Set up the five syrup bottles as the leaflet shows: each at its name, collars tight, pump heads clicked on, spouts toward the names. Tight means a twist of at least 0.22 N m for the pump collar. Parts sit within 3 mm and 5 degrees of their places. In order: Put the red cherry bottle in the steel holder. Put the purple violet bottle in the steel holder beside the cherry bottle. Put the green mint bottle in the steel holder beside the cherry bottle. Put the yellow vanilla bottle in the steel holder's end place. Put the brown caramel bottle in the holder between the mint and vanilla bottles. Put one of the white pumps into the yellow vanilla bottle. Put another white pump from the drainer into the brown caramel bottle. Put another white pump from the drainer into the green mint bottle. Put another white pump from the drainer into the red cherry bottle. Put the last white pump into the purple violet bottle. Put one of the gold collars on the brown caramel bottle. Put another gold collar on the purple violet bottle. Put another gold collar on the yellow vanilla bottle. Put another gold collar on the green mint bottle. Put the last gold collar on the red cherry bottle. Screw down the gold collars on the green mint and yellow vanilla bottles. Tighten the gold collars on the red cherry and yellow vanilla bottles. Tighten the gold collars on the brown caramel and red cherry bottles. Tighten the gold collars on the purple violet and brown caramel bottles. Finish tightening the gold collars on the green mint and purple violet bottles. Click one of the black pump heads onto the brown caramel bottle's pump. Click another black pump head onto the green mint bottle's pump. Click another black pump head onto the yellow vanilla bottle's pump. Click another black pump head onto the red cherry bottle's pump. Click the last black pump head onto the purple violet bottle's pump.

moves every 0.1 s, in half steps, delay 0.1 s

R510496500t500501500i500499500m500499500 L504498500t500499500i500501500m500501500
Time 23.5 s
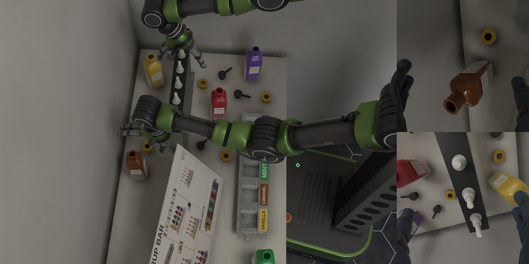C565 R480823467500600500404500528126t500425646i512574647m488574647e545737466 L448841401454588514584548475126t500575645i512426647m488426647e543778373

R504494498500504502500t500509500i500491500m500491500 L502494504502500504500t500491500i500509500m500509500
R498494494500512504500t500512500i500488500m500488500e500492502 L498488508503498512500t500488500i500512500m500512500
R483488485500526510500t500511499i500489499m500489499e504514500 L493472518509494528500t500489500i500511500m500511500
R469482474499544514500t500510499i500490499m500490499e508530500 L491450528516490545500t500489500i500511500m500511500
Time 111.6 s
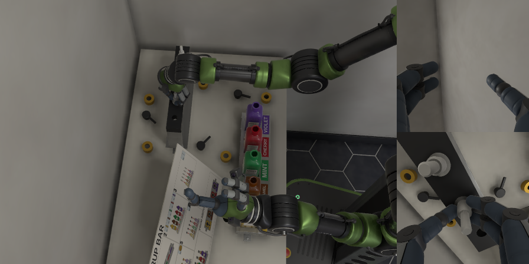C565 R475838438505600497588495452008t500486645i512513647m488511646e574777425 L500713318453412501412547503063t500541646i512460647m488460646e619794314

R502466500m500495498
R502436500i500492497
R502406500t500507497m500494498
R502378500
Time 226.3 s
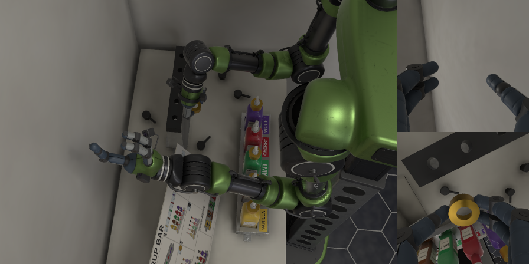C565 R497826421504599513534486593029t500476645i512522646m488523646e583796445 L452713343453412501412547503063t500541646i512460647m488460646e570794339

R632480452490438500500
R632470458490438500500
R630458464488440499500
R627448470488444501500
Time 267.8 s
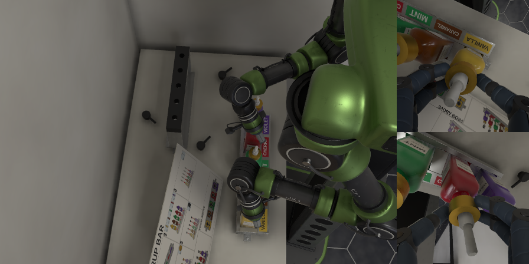C565 R540838409524596517473490596031t500475644i512523646m488524646e600783454 L535838343515598516506516401030t500524644i512475646m488477646e602766315

R496500504500642500500t500510497i500493498m500491497 L496498504500640500500t500485495m500510497
R498500504500642502500t500511497i500492498m500489497 L498498504500640500500t500486496i500513497
R500500504500636502500 L498498504500640502500i500512497m500509498
R500498504500624502500t500512497i500490498m500487497 L500498504500632502500t500487496
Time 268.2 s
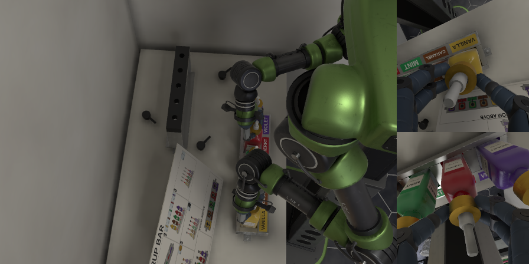C565 R540838409529595494552489585030t500476644i512523646m488524646e613779457 L534839344523597500432516428030t500523644i512475646m488477646e593763297

R500498502500584502500t500511497m500488497 L500498504502594502500t500488497i500512497
R498498500500544502500 L500498500502550500500t500489497i500511497m500508498
Rt500509498i500492498m500491498 Lt500490497i500510497m500507498
Rt500506499i500495499m500493499 L500498500500504500500t500491497m500506498
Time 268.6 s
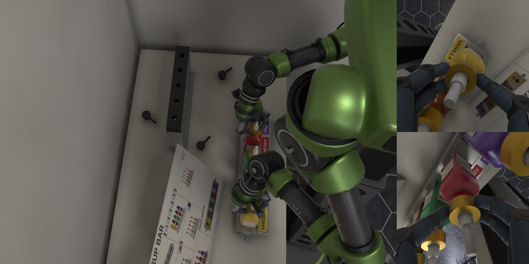C565 R540838409525595484579489560030t500476645i512523646m488524647e620776460 L534838344520598491409516462031t500524645i512475646m488477646e588760288

Rt500504499i500497499m500495499 Lt500492498i500509498
R500500500t500503499i500498499m500496499 Li500508498m500505499
Rt500502500
Rt500501500i500499500m500498500 Lt500496499i500504499m500503499
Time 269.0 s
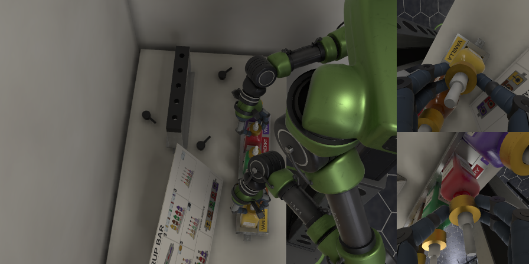C565 R540838409525596484579490560032t500475645i512524646m488525647e620776460 L534838344520598491409515462031t500524645i512475646m488477646e587760287

Rt500501500i500499500m500499500 L500500500500498500500t500500499i500501500m500501500
R500500500500478500500t500499500i500501500m500501500 L500500498500474500500t500501500i500499500m500499500
R500502498500440500500t500497500i500502500m500503500 L500500496500430500500t500502500i500497500m500497500
R500500496500400500500t500496500i500504500m500504500 L500500496500390500500t500503500i500497500m500497500
R500500496500374500500 L500500496500368500500
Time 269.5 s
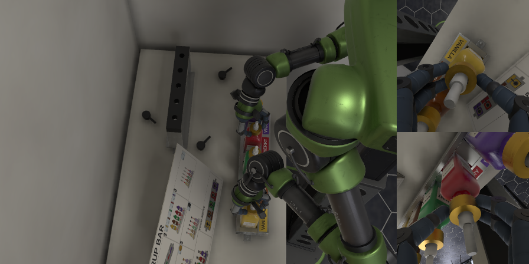C565 R540838409527596489567489573037t500473645i512526647m488527647e616778458 L534838343522598496419515443036t500526645i512472647m488474646e592762294

R500500496500362500500t500499500 L500498496500362500500i500499500
R500500496498356498500i500501500 L502498496500360500500t500501500m500499500
R502498496498356498500t500499500 L504500498500360498500t500501500m500498500
R504498496500356498500m500500499 L504500498500360498500t500501501
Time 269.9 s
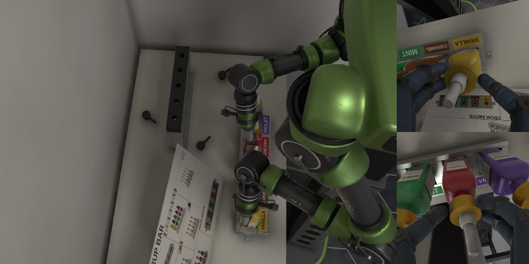C565 R540838409526596512496489599041t500471645i512528646m488529647e602783454 L534838343517598513485516402039t500529645i512471647m488473646e601765312

R506498496500382498500 L504500498498386498500
R504498498500426498500 L504500498498430498500
L502500500t500501500
L500500500500492500500
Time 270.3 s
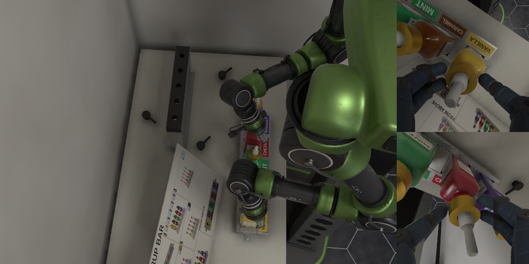C565 R540838409515596525439489578042t500470645i512528646m488529646e595784453 L535838343507598520543515411041t500530646i512471647m488471646e605766325

hold
hold
Rt500504500i500496500m500496500 Lt500496500i500504500m500504500
Rt500505500i500495500 L502500502500502500500t500495500i500505500
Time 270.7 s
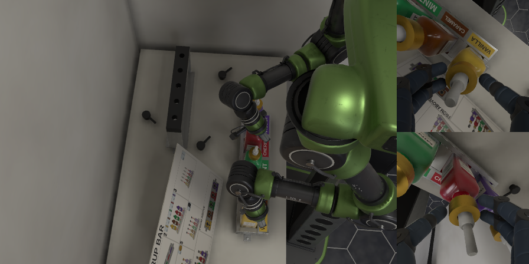C565 R540838409515596525437490577040t500471645i512528646m488529646e595784453 L535838343507598521545515412041t500530646i512472647m488472646e605766325

Rm500495500 Lt500498500i500501500m500501500
R500500500500510500500t500503500 L500500500500510500500t500492498i500507499m500506499
R498500502500546500500t500510497i500493498m500493498 L498500500500546500500t500484494i500513496m500512497
R498500502500590500500t500516494i500489496m500488496 L496500502500590500500t500479492i500517495m500516496
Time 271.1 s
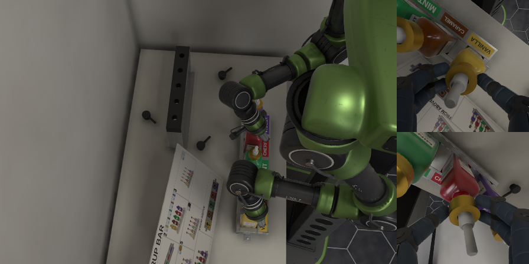C565 R540838409517596524443490581032t500475645i512523646m488525646e595784453 L535839343509598520539515409031t500524645i512475647m488477646e604766323

R496500504500624500500t500513495i500491497m500490497 L496498504500624500500t500483494i500515495m500512496
R496500504500638500500t500512497i500491498 L496498504500636500500t500485495i500514496m500511497
R496500504500642500500t500511497 L496498504500640500500t500487496i500513496m500510497
R498500506500642502500 L498498504500640500500t500488497i500512497m500509498
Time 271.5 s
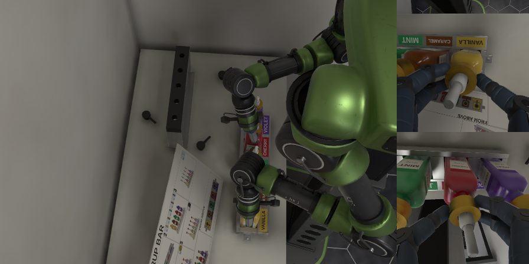C565 R540838409529595506514489598030t500476645i512523646m488525646e606782455 L534839343521597509467516407030t500524644i512476646m488477646e598765306

R500500506500638502500t500510497i500492498m500491498 L498498506500640502500i500511497
R500500504500624502500t500509497 L498498504500632502500t500489497m500508498
R500500502500586502500t500509498i500493498m500492498 L498498504500594502500t500490497i500510497m500507498
Rt500508498 L498498500500550500500t500491498i500509498
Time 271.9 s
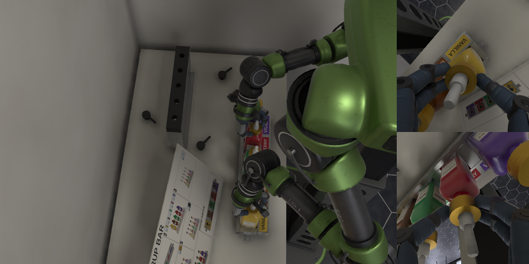C565 R540838409526595485576489565031t500476645i512523646m488525646e619777459 L534839344521597492412515455031t500524645i512476646m488477646e588761289

L500498500502516500500t500492498m500506499
R500500500500502502500m500493498 Li500508498
Rt500507498 L500500500t500493498m500505499
Rt500506499i500495499m500494499 Lt500494498i500507498
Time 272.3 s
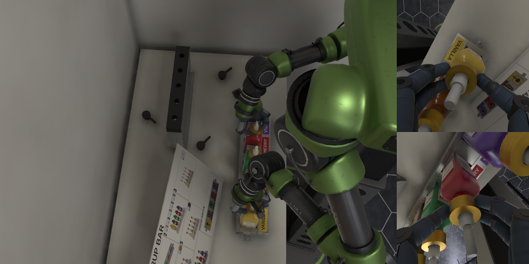C565 R540838409524596484580490560031t500476645i512523646m488525646e620776460 L534839344520598491409515462031t500524645i512475647m488477646e588760288

Rt500504499i500496499m500495499 Lt500494499m500504499
Rt500502500i500498500m500498500 Lt500497499i500503499m500502499
Rt500501500i500499500m500499500 Lt500499500i500501500m500501500
R498500498500478500500t500499500i500501500m500501500 L500500500500474500500t500501500i500499500m500499500
R500500498500440500500t500498500i500503500m500503500 L500500498500430500500t500503500i500498500m500497500
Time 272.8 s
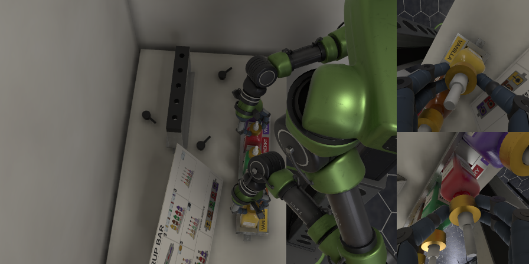C565 R540838409524596484579490560033t500475645i512524646m488526646e620776460 L534839344520598492409515462033t500525645i512474647m488476646e588760288

R500500496500400500500t500497500i500503500m500503500 L500500496500390500500t500504500i500497500m500497500
R500500496500374500500 L500500496500368500500m500498500
R500500496500362500500m500500499 L500498496498362498500t500501500
R500500496500356498500 L502498496498360498500t500501500m500499500
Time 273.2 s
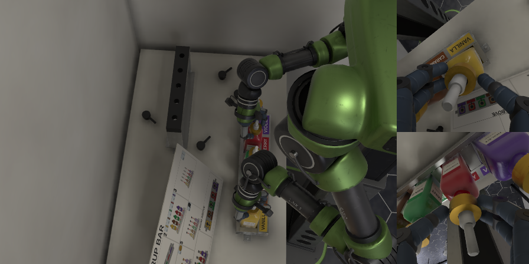C565 R540838409529596500536489593038t500472645i512527646m488528647e609781456 L534839343521598505447516417040t500529645i512472647m488473647e597764303

R502498496500356498500t500499500i500501500m500501500 L504500496498360498500m500499500
R504498496500356498500t500498500m500501501 L506500498500360500500m500499500
R504498496500382498500 L504500498500386500500m500499500
R504500498500426498500i500501500 L504500498500430500500
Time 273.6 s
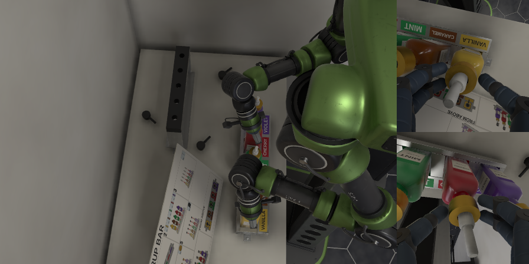C565 R540838409519596521456489589040t500471645i512528646m488529646e597784453 L535839343511598519525516405041t500529645i512471647m488472647e604766321

L502500500500470498500
hold
hold
hold
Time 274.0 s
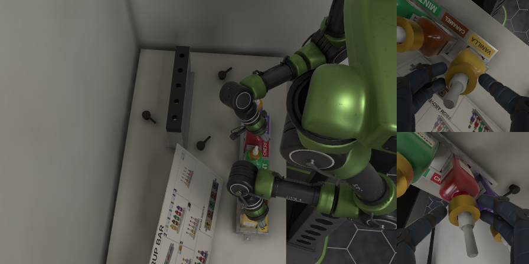C565 R540838409515596525437489577041t500470645i512528646m488529647e595784453 L535839343507597521545516412041t500530645i512471647m488471647e605766325

Rt500501500m500499500 Lt500496500i500505500m500505500
Rt500510498i500493499m500492499 L500498500500502500500
Rt500503500i500497500m500496500 Li500503499m500503499
R500498500500510500500t500509498i500493499m500493498 L500498500500510500500t500488496i500510497m500509497
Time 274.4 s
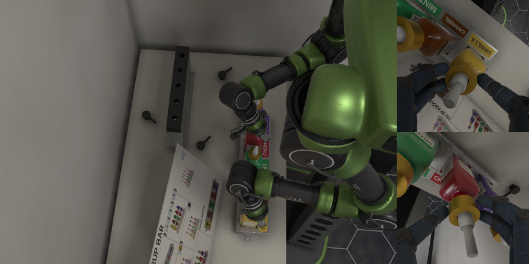C565 R540838409515596525437489577034t500474645i512525646m488525647e595784453 L535839343508597521544516412035t500527645i512474647m488475646e605766325

R498500500500546500500t500517494i500487496m500486496 L498500500500546500500t500479492i500517494m500515495
R496500502500590500500t500518493i500487496 L496500502500590500500
R496500504500624500500t500517494i500487496m500485496 L494500502500624502500t500482494i500516495m500514496
R496500504498638500500t500513496i500490498m500488497 L496498504500636502500t500483495m500513497
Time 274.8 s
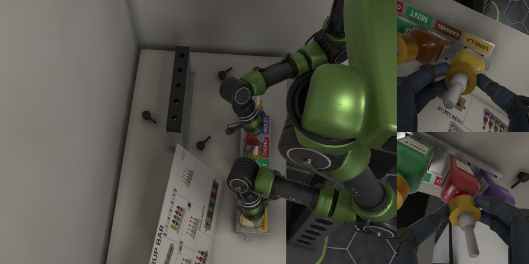C565 R540838409524596518473489596030t500477644i512523646m488524646e599783454 L535839343515597517506516401030t500524644i512476646m488477645e602766316

R496498504500642500500t500514496m500487497 L496498504500640502500t500484495i500515496
R498498506500642502500t500513497m500488497 L498500506500640500500t500485495m500512497
R498500506500638502500t500512497i500490498 L498500506500640500500t500486496i500513497m500511497
R500500506500624502500t500510497i500492498m500490497 L498500504500632500500t500487496m500510497
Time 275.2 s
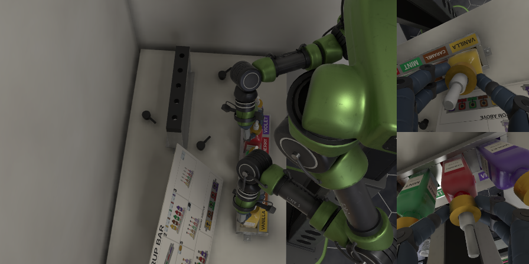C565 R540838409530595495552489585030t500477645i512523646m488524647e613779457 L534839344523597500432516428030t500524644i512476646m488477646e593763297

R500500502500586502500t500508498i500494498m500492498 L498500502500594502500t500489497i500511497m500509498
Rt500506499i500495499m500493499 L498498500500550502500t500490497m500508498
R498500500500514502500t500504499i500496499m500494499 Li500510497
R498500500i500497499 L500500500t500491497m500507498
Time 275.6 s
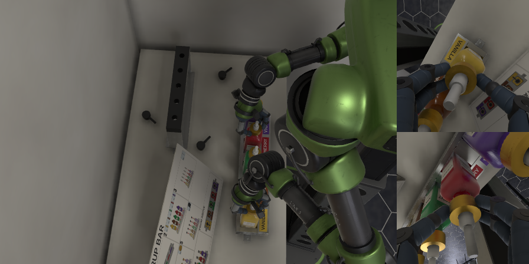C565 R540838409525596484579489560031t500476645i512524646m488525647e620776460 L534839344520598491409515462031t500524644i512475647m488477646e587760288

Rt500503499m500495498 Lt500491498i500509498
Rt500501500i500498500m500497499 L500500500t500492498
Rm500496499 Lt500491498
Ri500499500m500498500 Lt500495499i500505499m500504499
Rt500501500i500499500m500499500 Lt500499500i500501500m500500501
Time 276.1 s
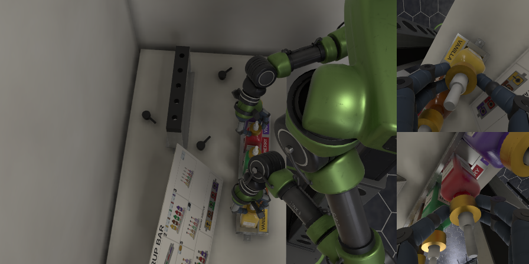C565 R540838409525596484579490560033t500475645i512524646m488525647e620776460 L534839344520598491409515462031t500525645i512475647m488477646e587760287

R500500498500478500500t500499500i500501500m500501500 L498500498500474500500t500501500i500499500m500498500
R500500498500440500500t500497500i500503500m500503500 L500500496500430500500t500503500i500497500m500497500
R500500496500400500500t500496500i500504500m500503500 L500500496500390500500
R500500496500374500500 L500500496500368500500
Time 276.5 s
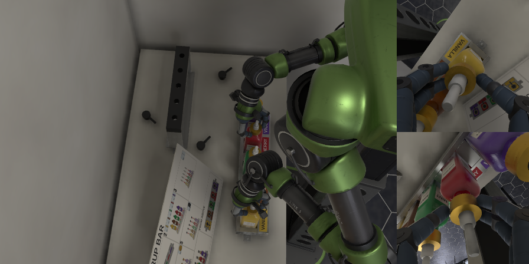C565 R540838409528596491561489579038t500473645i512527647m488528647e616778458 L535839343522598498425515436037t500527645i512473647m488473646e592762294

R500500494500362500500i500501500 L500500496500362500500
R502500496498356498500t500499500 L502500498500360500500t500501500i500499500m500499500
R502498496498356498500t500499500 L504500498500360500500
R504498496500356498500 L504500498500360498500t500501500m500498500
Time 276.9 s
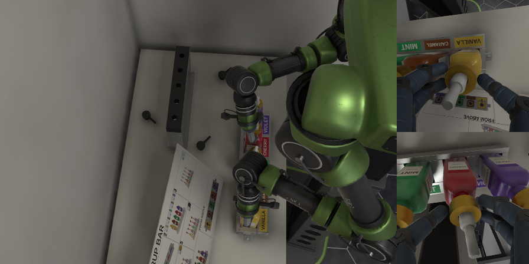C565 R540838409525596514485489598041t500471645i512528647m488529647e602783454 L535839343516598515495516401039t500528645i512472647m488473646e601765312

R504498496500382498500t500499500i500501500 L504500498500386498500t500501500
R504500498500426498500 L502500498500430498500t500501500
L502498500498470498500
hold
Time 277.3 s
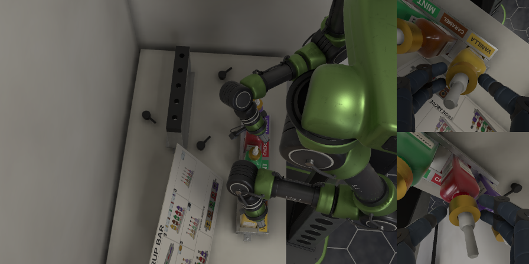C565 R540838409515596525438489578042t500470645i512529647m488529647e595784453 L535839343507598521544516412041t500529645i512471647m488471646e605766325

Lt500501500
L500500500
Rt500504500i500496500m500495500 Lt500497500i500505499m500504500
Rt500505500i500495500
Rt500502500i500499500m500499500 L500500500500502502500t500496500i500504500m500504500
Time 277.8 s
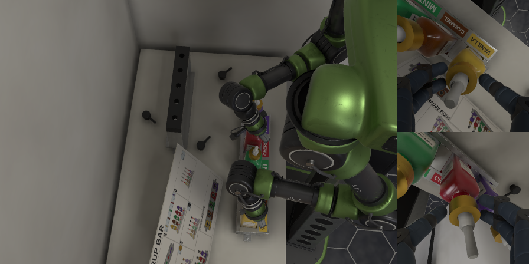C565 R540838409515596525437490577038t500472645i512527647m488527647e595784453 L535839343508598520545515412038t500528645i512473646m488473646e604767325

R500500500500502500500t500508498i500494499m500493498 Li500502500
R500500500500510500500t500514495i500489497m500488496 L500500500500510500500t500487496i500511497m500509497
R498500502500546500500t500512496i500491497m500490497 L498500500500546500500t500478491i500519493m500517494
R496498502500590500500t500510498i500493499 L498500502500590500500t500478491
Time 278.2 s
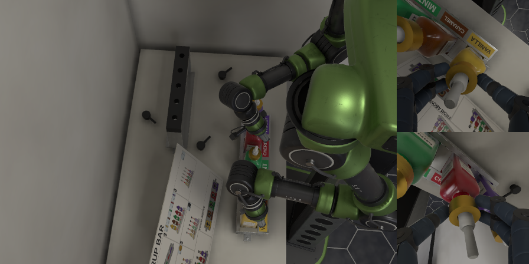C565 R540838409516596524440490579031t500476644i512523646m488524646e595784453 L535839343508598520542515411031t500524644i512475646m488477646e604766323

R496498504500624500500t500509498i500495499m500491498 L496498504500624500500t500480493i500519494m500515496
R496498504500638500500 L496498504500636500500t500482494i500518495m500514496
R498500504500642500500i500494498 L496498504500640500500t500483494i500517495
R498500506500642502500 L498498504500640500500t500484495m500512497
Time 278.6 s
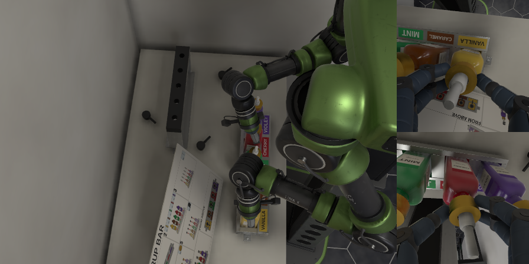C565 R540838409528595509504489599031t500476645i512523646m488525646e606782455 L534839343519598511476515404030t500524644i512476646m488478646e597765306

R500500506500636502500t500507498i500495499m500492498 L498500504500640500500t500485496i500516496
R500500504500624502500t500506498 L500500504500632500500t500486496i500515496m500511497
R500498502500584502500i500496499m500493498 L500500502502594500500t500487496i500514496m500510497
R498498500500544502500t500505499 L500500500502550502500t500488496i500513496m500509497
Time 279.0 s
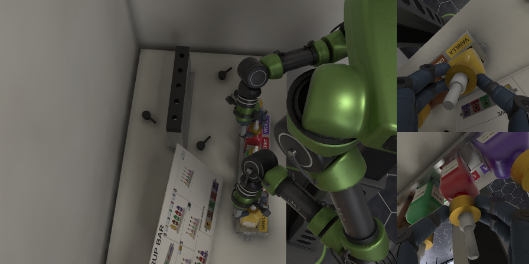C565 R540838409527595487572489569031t500476645i512523646m488525647e619777459 L534839344522597493415515450030t500524644i512475647m488477646e588761289

Lt500490497i500512496m500508498
Rt500505499i500497499m500494499
Rt500504499m500495499 L498500500500500500500t500491498i500511497m500507499
Ri500498499 Lm500507498
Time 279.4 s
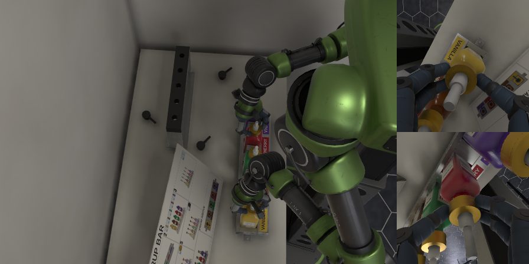C565 R540838409525596484579490560032t500476645i512524646m488525647e620776460 L534839344520598491409515462031t500524644i512475646m488477646e587760287

Rt500503499
L500500500
hold
Rt500505499i500496500m500494499 Lt500491498i500510498m500506499
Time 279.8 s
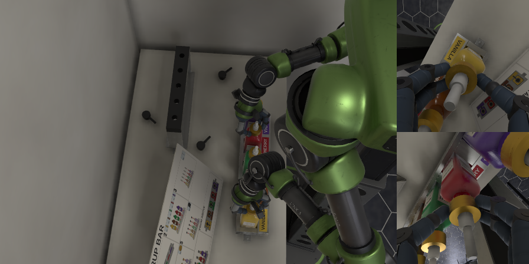C565 R540838409525596484579490560032t500475645i512524646m488525647e620776460 L534839344520598491409515462031t500524645i512475646m488477646e587760287

Rt500506498i500496499m500493498 Lt500492498
Rt500503499i500498499m500496499 Lt500496499i500505499m500503499
Rt500499500i500500499m500500499 Lt500501500i500501500m500501500
R500500500500478500500t500498500i500502500m500502500 L500500498500474500500t500502500i500499500m500499500
R500500498500440500500t500497500i500503500m500503500 L500500496500430500500t500503500i500497500m500497500
R500500496500400500500t500497500i500503500m500503500 L500500496500390500500
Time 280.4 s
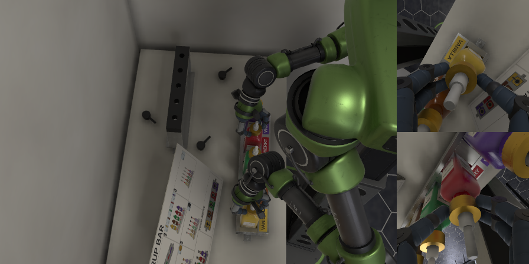C565 R540838409526596487572489569036t500474645i512526646m488527647e618777459 L534839344521598494415515450036t500527645i512474647m488475646e589761290

R500500494500374500500 L500500496500368500500
R500500496500362500500 L500500496500362500500
R502500496500356498500t500499500 L502500496500360498500t500501500m500499500
R502498496500356498500 L502500496500360498500
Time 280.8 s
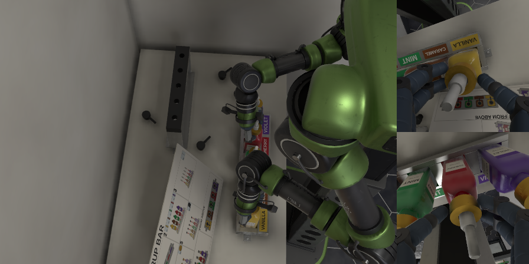C565 R540839409527596509506489599040t500471645i512528646m488529647e605782455 L535839343519598511475516405038t500528645i512472647m488473646e599765308

R504498496498356498500t500499500i500501500 L504500498500360498500m500498500
R504498496498382498500i500501501 L504500498498384498500t500501500
R504500498500426498500 L504498500498428498500
Li500499500
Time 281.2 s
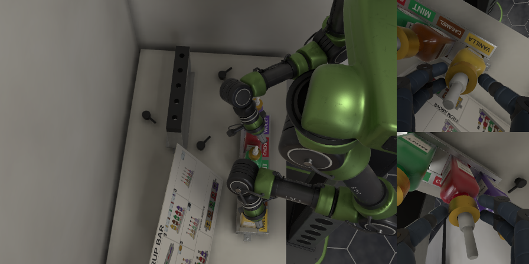C565 R540838409515596524440489579041t500471645i512529647m488529647e595784453 L535839343508598521542515411040t500529645i512472647m488472646e604766324

R502500500500492498500
L500500500
hold
Rt500503501i500496500m500496500 Lt500497501i500505500m500504501
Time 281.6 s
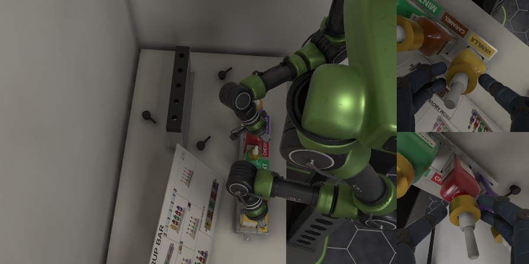C565 R541838409515596525437490577041t500471645i512529647m488529647e595784453 L535839343508598521545515412041t500529645i512471647m488471646e604766325

Rt500504501i500495500m500495500 Lt500496501
Rt500501500i500499500m500499500 L500500500500502500500t500496500i500506500m500505500
R500500502500502500500t500508498i500493499m500494499 Lt500497499i500503499m500503499
R500500500500510500500t500512496i500491497m500491497 Lt500486496i500511497m500510497
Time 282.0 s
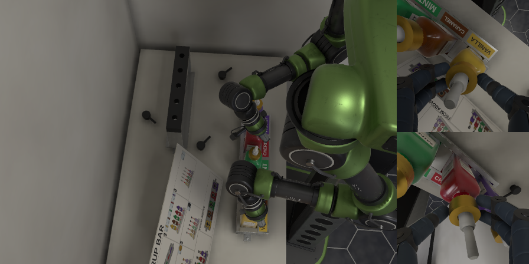C565 R540838409515596525437490577034t500474645i512525647m488526647e595784453 L535839343508598521544515412034t500526646i512475647m488476647e604767325

R498500502500548500500t500512496i500490497m500490497 L500500500500502500500t500477491i500519494m500517494
R496500502500590500500t500510497i500492498m500491498 L500498500500510500500t500474489i500522492m500519493
R496498504500624500500 L500498502500546502500t500477491i500521493m500518494
R496498504500638500500 L498498502500588502500t500484495i500516495m500513496
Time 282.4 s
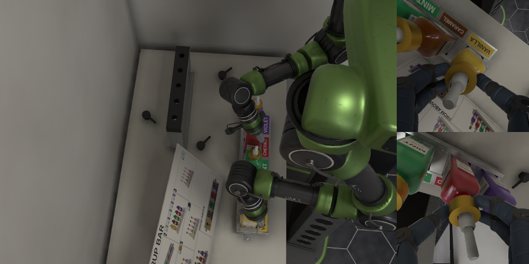C565 R540839409524596517473490596031t500476645i512523646m488524646e600783454 L535839343509598520538515409030t500523644i512476647m488477646e604767323

R496498504500642500500t500510497 L496498504500622500500t500485495
R498500504500642502500 L496498504500636500500t500483494i500517495m500514496
R498500504500636502500t500509498 L496498504500640500500t500480493i500518494m500515495
R500500504500622502500t500508498i500493498m500492498 L498498504500640500500t500483494i500516495m500513496
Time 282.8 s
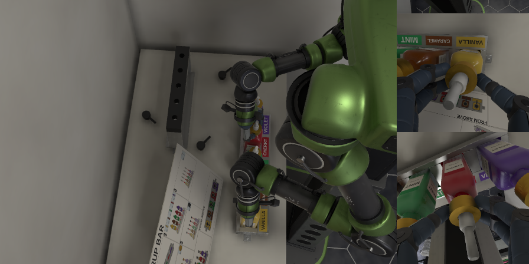C565 R540839409529595494552489585031t500476645i512523646m488525646e613779457 L534839343520598509467515407030t500524645i512476647m488478646e597765306

R500498504500584502500 L498498504500640500500t500485495i500515495m500512497
R500498502500544502500t500507498i500494498m500493498 L500498504502634500500t500483494i500517495m500513496
Ri500494499 L500498502502596500500t500481493i500519494m500513496
Rt500506499i500495499m500494499 Li500520493m500511496
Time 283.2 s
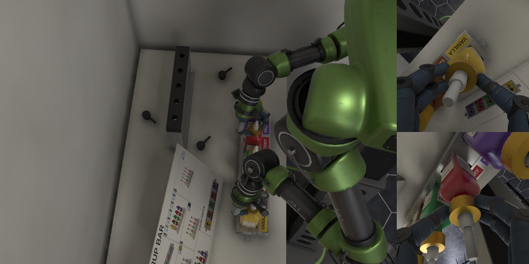C565 R540839410525595483579490560031t500476645i512523646m488525646e620776460 L534839345521597493412516455027t500522644i512474647m488482645e588761290

L502500494500518500500t500484495i500521493m500507498
Lt500486496i500518495m500504499
Rt500505499i500495499 L504500492t500488496
Rt500504499i500496499m500495499 Lt500489496i500516495m500503499
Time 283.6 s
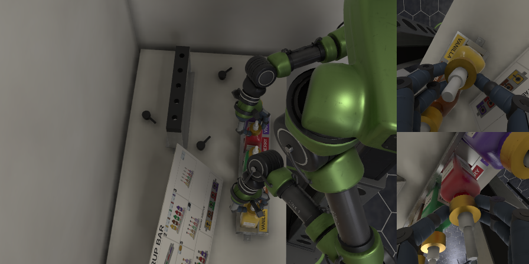C565 R540839410525596484579490560031t500476645i512523646m488525647e620776460 L534839345520598491409515461027t500522644i512473647m488482645e587761288

Rt500503499i500497499m500496499 Lt500490497m500502499
Rt500502499i500498499m500497499 Lt500491497m500501499
R500500494 Lt500492498i500519495m500501500
Rt500503499m500496499 Lt500491497i500519494
Rt500506499i500495499m500494499 Lt500490497i500520494m500503500
Rt500509498i500492499m500491498
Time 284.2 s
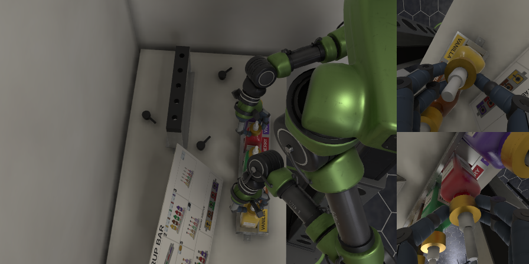C565 R540839409525596484579490560032t500476645i512524646m488525647e620776460 L534839345520598491409515462027t500522644i512473647m488482645e587761288

Rt500509497i500492498 Lt500491497i500518494m500502499
Rt500508498 Li500515496m500501500
Rt500505498i500494498m500494498 Lt500492498m500500499
Rt500503499i500497499m500497499 Lt500496499i500508498m500501500
Rt500501500i500500501m500499500 Lt500499500i500501500m500501500
R500498498500478500500t500499500i500501500m500501500 L504500492500476500500t500501500i500499500m500499500
R500498496502440500500t500497500i500503500m500503500 L504500490500430500500t500503500i500498500m500497500
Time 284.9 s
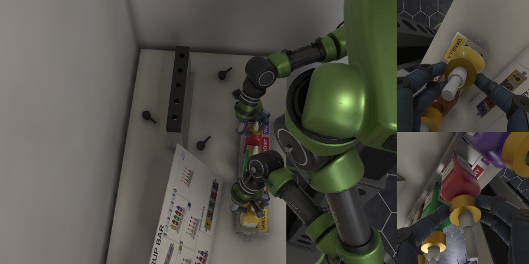C565 R540838409525596484578490562033t500475645i512525647m488526647e619776460 L534839344520598492410515460029t500523645i512471647m488482645e587761288

R500500494502402500500t500496500i500504500m500504500 L504502490500388500500t500504500i500497500m500495500
R500500494500374500500m500503500 L502502494500366500500t500504500i500496500
R500500494498362500500 L502500496500360500500t500503500i500499500m500497500
R500498496498356498500 L502500498500360498500i500501500m500498500
